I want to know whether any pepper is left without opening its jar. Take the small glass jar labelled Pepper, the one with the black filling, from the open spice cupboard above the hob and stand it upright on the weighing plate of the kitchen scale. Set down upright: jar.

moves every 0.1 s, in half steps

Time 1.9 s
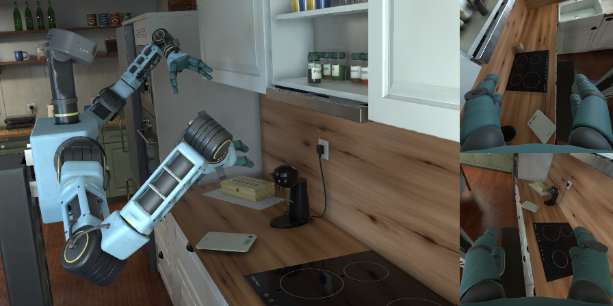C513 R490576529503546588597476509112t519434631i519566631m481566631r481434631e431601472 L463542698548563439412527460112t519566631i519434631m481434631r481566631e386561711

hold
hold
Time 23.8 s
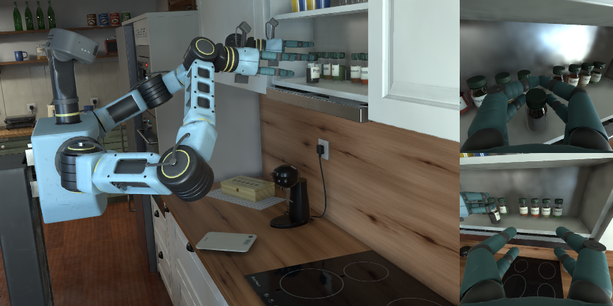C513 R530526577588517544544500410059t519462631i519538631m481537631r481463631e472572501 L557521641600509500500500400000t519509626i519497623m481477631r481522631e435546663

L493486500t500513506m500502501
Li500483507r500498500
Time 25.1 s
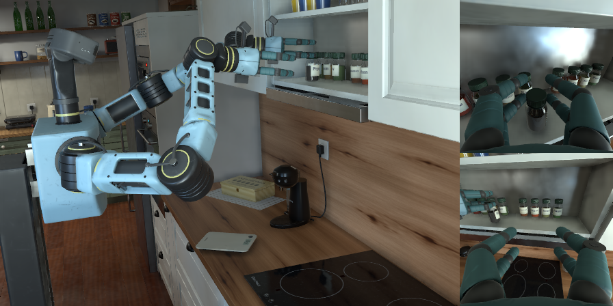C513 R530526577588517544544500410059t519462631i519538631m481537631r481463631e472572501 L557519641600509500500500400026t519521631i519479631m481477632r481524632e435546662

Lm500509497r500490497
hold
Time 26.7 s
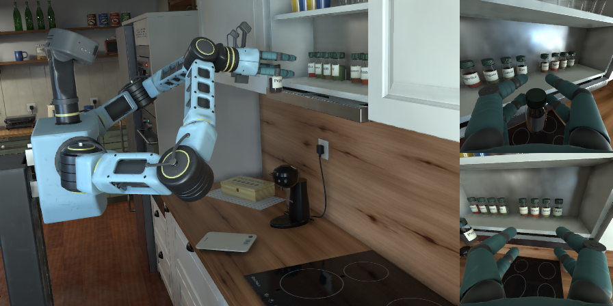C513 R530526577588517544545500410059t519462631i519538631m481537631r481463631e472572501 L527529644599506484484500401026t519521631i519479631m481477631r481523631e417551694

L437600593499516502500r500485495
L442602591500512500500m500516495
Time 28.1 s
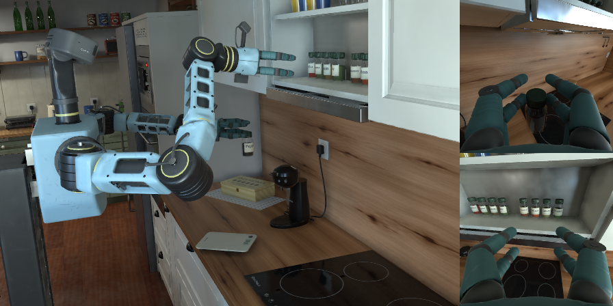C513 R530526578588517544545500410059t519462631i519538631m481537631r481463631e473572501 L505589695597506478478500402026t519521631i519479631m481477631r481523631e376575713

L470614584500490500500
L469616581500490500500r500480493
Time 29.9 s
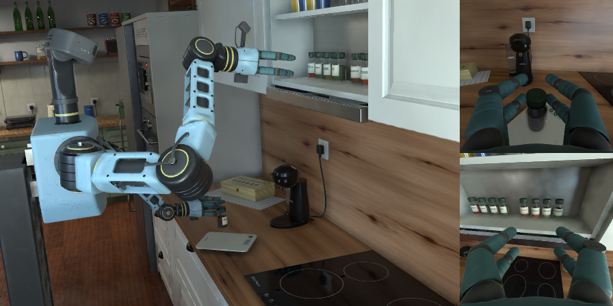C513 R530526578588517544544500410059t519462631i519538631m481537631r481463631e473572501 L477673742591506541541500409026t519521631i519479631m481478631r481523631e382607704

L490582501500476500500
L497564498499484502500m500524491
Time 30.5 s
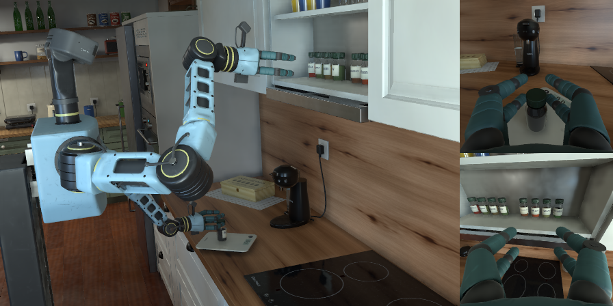C513 R530526578588517544544500410059t519462631i519538631m481537631r481463631e473572501 L476686742587506548548500413026t519521631i519479631m481478631r481522631e389619694

Lr500474490
hold
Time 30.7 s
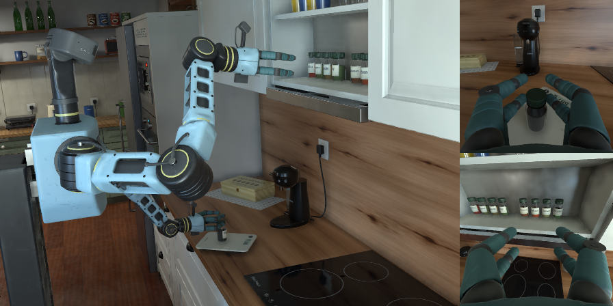C513 R530526577588517544544500410059t519462631i519538631m481537631r481463631e472572501 L476686742587506548549500413026t519521631i519479631m481478631r481522631e390620694

hold
Lr500474489
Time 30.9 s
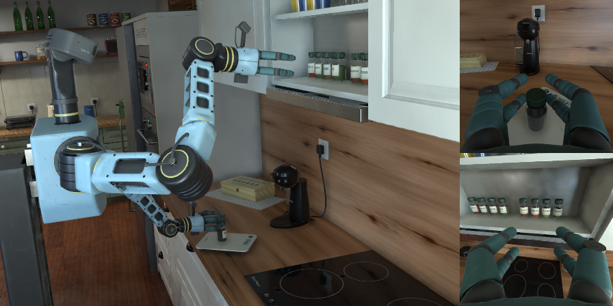C513 R530526577588517544544500410059t519462631i519538631m481537631r481463631e472572501 L476686742587506549549500413026t519521631i519479631m481478631r481522631e390620694

Lm500526490
Lr500473489
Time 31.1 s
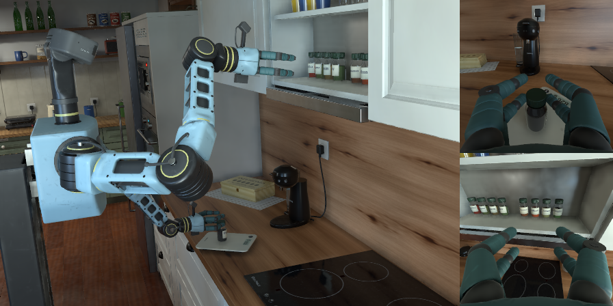C513 R530526577588517544544500410059t519462631i519538631m481537631r481463631e473572501 L476686742587506549549500413026t519521631i519479631m481478631r481522631e390620694

Lt500512500i500488500m500514493r500485493
Lt500517500i500483500m500507495r500492495
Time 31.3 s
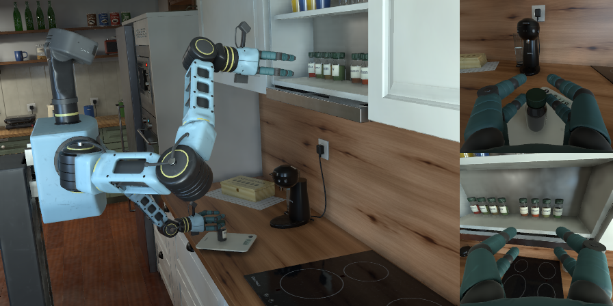C513 R530526577588517544544500410059t519462631i519538631m481537631r481463631e473572501 L476686742587506549549500413037t519527631i519474631m481477631r481523631e390620694

Lm500504496r500495496
Li500491500m500502498r500498497
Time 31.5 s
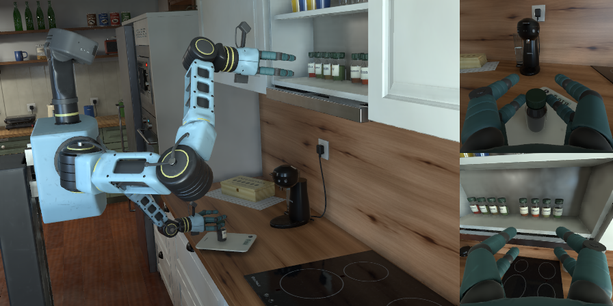C513 R530526577588517544544500410059t519462631i519538631m481537631r481463631e473572501 L476686742587506549549500413056t519537631i519465631m481476629r481523629e390620694

Lm500500499r500500498
Lm500497500r500503500
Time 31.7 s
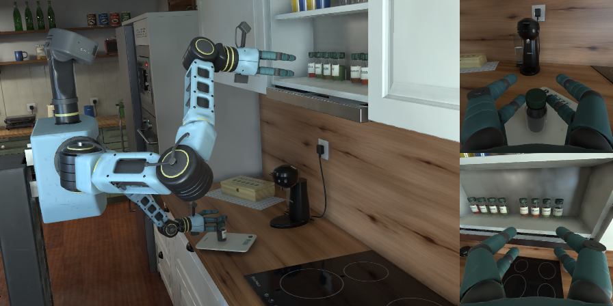C513 R530526577588517544544500410059t519462631i519538631m481537631r481463631e473572501 L476686742587507549549500413059t519538631i519463631m481475629r481524628e390620694

Lm500495500r500505500
Lm500492501r500508501
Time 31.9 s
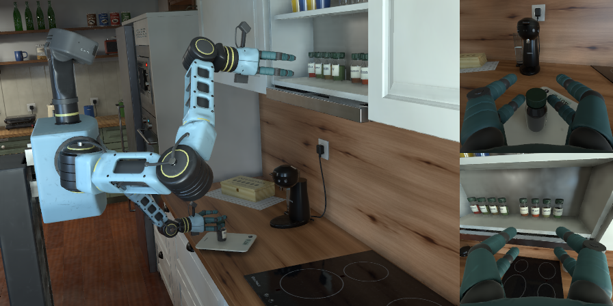C513 R530526578588517544544500410059t519462631i519538631m481537631r481463631e473572501 L476686742587507549549500413059t519538631i519463631m481473629r481527629e390620694

Lm500490502r500511502
Lm500491502r500510502
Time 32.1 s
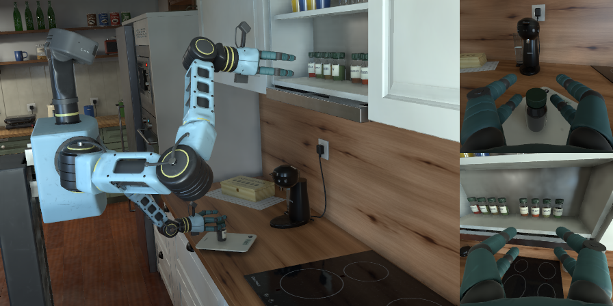C513 R530526578588517544544500410059t519462631i519538631m481537631r481463631e473572501 L476686742587507549549500413059t519538631i519463631m481467630r481533630e390620694

hold
hold
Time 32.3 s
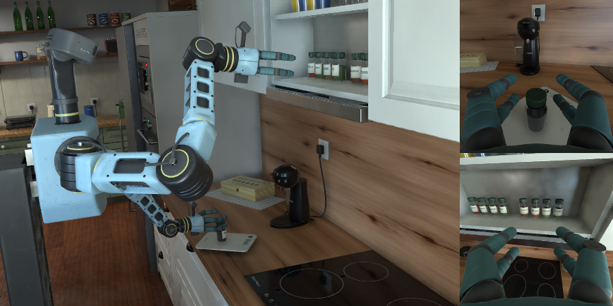C513 R530526577588517544544500410059t519462631i519538631m481537631r481463631e473572501 L476686742587507549549500413059t519538631i519463631m481464631r481537631e390620694

L493496496t500505500i500495500m500493500r500506500
L488492493
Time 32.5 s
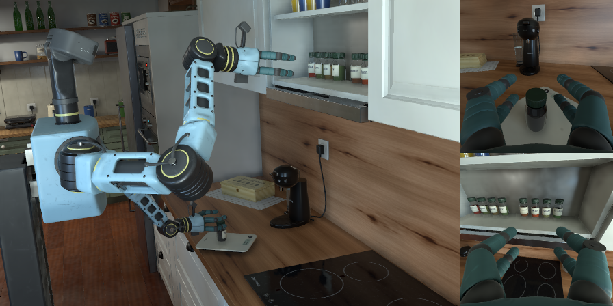C513 R530526577588517544544500410059t519462631i519538631m481537631r481463631e473572501 L476686742587507549549500413064t519540631i519461631m481461631r481539631e390620694

L474482485t500510500i500489500m500488500r500511500
L458466476t500513500i500486500m500486500r500514500
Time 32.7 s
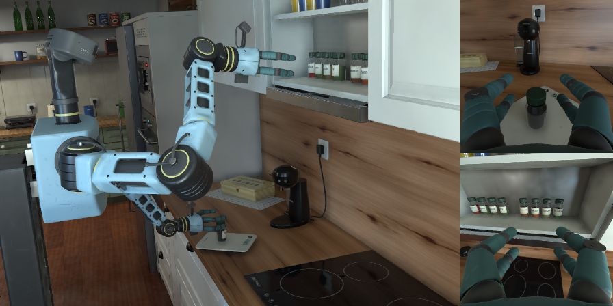C513 R530526577588517544544500410059t519462631i519538631m481537631r481463631e473572501 L474685741587507549549500413075t519546631i519455631m481455631r481545631e388618695

L441448466t500509500i500490500m500490500r500510500
L429434459t500517500i500482500m500483500r500518500
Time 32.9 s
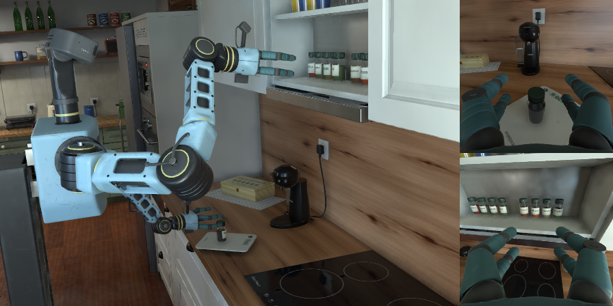C513 R530526578588517544545500410059t519462631i519538631m481537631r481463631e472572501 L469681738587507549549500413089t519553631i519448631m481448631r481552631e382615699

L424420456t500514500i500485500m500485500r500515500
L422416455
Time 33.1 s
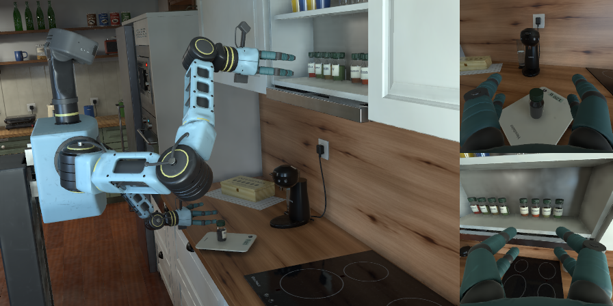C513 R530526578588517544544500410059t519462631i519538631m481537631r481463631e472572501 L463675735587507549549500413112t519565632i519437632m481437632r481563631e375609704

L429418459
L441426466
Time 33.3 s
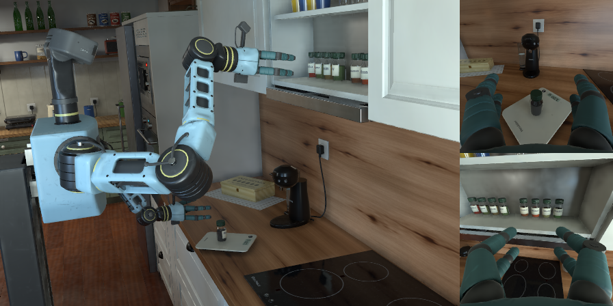C513 R530526578588517544544500410059t519462631i519538631m481537631r481463631e473572501 L458669732587507549549500413112t519566631i519434631m481434631r481566631e369602707

L456440472
L472458481
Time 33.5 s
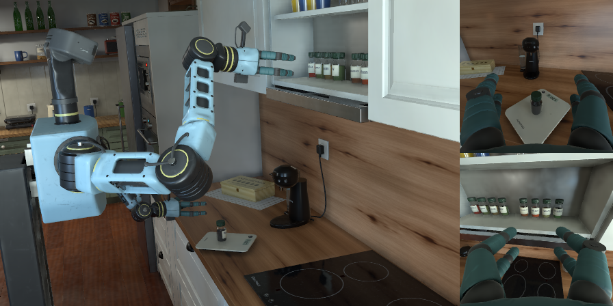C513 R530526577588517544544500410059t519462631i519538631m481537631r481463631e473572501 L454664730587507549549500413112t519566631i519434631m481433631r481566631e366597709

L482474487
L490486494
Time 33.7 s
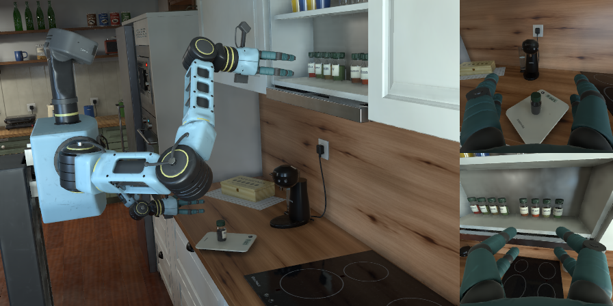C513 R530526578588517544544500410059t519462631i519538631m481537631r481463631e473572501 L453663729587507549549500413112t519566631i519434631m481433631r481566631e364595709

hold
L497496498501500498500
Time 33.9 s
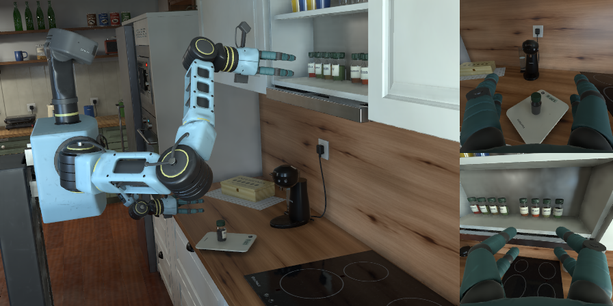C513 R530526578588517544544500410059t519462631i519538631m481537631r481463631e473572501 L453662729587507549549500413112t519566631i519434631m481433631r481566631e364594709

hold
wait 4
L502498497
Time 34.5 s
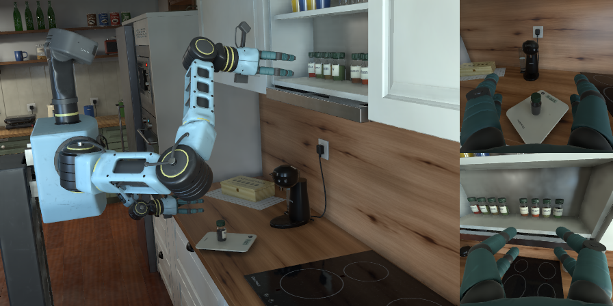C513 R530526578588517544544500410059t519462631i519538631m481537631r481463631e473572501 L453662729587506549549500413112t519566631i519434631m481433631r481566631e364594709

L503498495
hold
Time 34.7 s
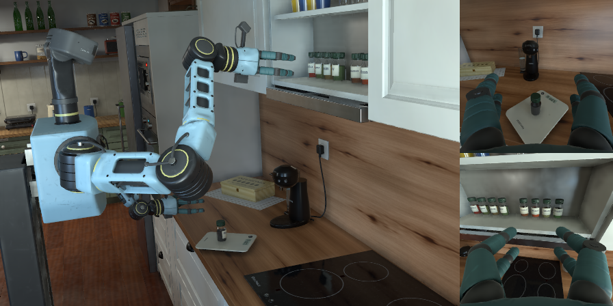C513 R530526578588517544544500410059t519462631i519538631m481537631r481463631e473572501 L453662729587506549549500413112t519566631i519434631m481433631r481566631e364594709

hold
hold
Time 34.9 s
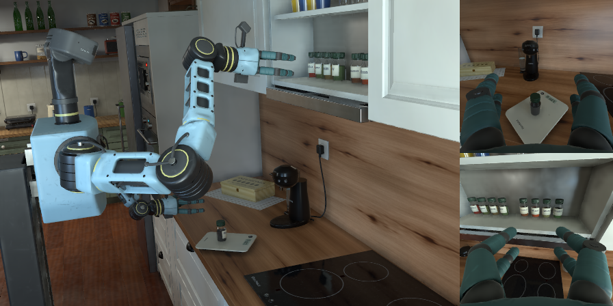C513 R530526578588517544544500410059t519462631i519538631m481537631r481463631e473572501 L453662729587506549549500413112t519566631i519434631m481433631r481566631e364594709

hold
hold
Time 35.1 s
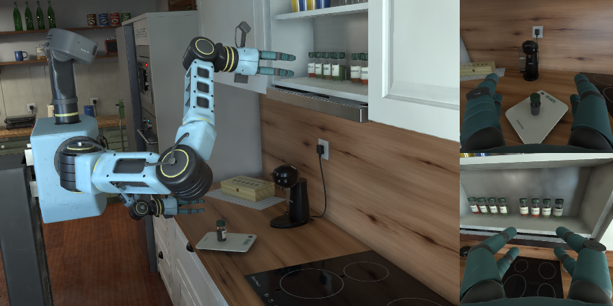C513 R530526578588517544544500410059t519462631i519538631m481537631r481463631e473572501 L453662729587506549549500413112t519566631i519434631m481433631r481566631e364594709

hold
hold
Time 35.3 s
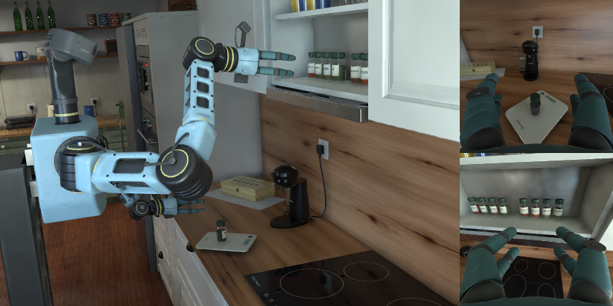C513 R530526578588517544544500410059t519462631i519538631m481537631r481463631e473572501 L453662729587506549549500413112t519566631i519434631m481433631r481566631e364594709

hold
hold
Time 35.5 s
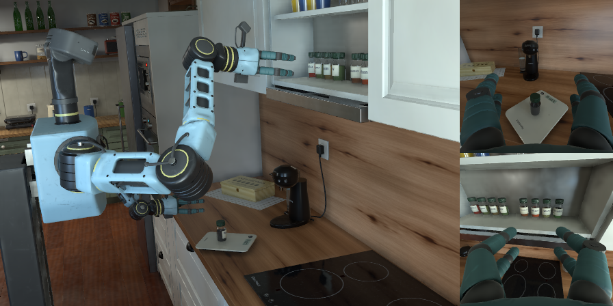C513 R530526578588517544544500410059t519462631i519538631m481537631r481463631e473572501 L453662729587506549549500413112t519566631i519434631m481433631r481566631e364594709

done
